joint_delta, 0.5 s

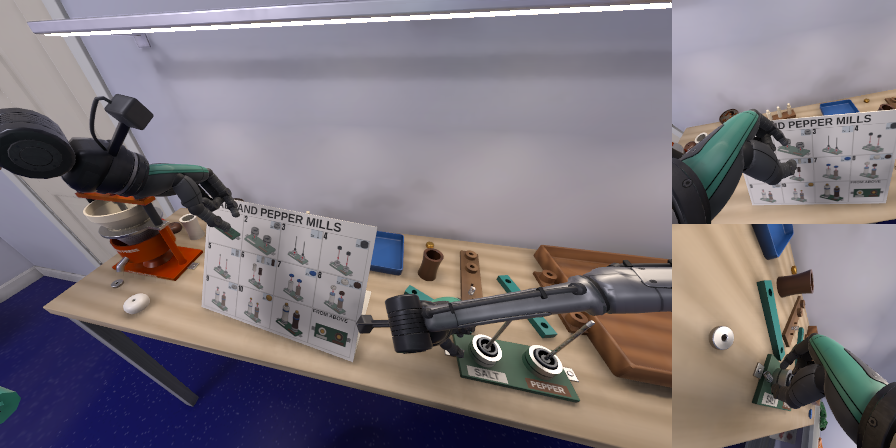R joints 99 26 -121 120 52 -108 98, 384 -163 46, -12 -60 -79, 98 -21 1, 14, tips 15 26 125, 15 67 126, 7 44 74, -10 41 66, -22 39 60. L joints 80 106 -60 135 95 -54 53, 399 284 276, 9 -46 -89, -98 -18 0, 14, tips 15 -26 124, 15 -67 126, 6 -43 74, -10 -40 66, -22 -39 60. Torso joints 288. Base. Camera 122 20 507, 77 19 -61, 22 -98 -2

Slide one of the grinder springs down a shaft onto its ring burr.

R474490495477496498521501t500501500i500500500m500500500l500500500 L500500500500500500500499t500499499i500500500m500500500r500500500l501500500 B500500500
